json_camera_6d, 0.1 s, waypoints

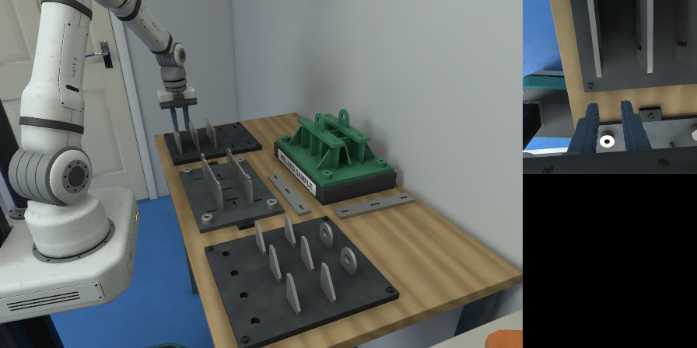R -254 -150 1166, 4 88 48, 94 -20 29, 23. Base. Camera 527, -3 -88 -48
{"arm": {"position": [-0.254, -0.150, 1.166], "rotation": [-0.347, -0.435, 0.831, 0.937, -0.196, 0.289], "gripper": 0.023}, "base": [0.000, 0.000, 0.000]}

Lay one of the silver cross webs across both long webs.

{"arm": {"position": [-0.271, -0.163, 1.190], "rotation": [-0.343, -0.447, 0.826, 0.939, -0.189, 0.287], "gripper": 0.023}, "base": [0.000, 0.000, 0.000]}
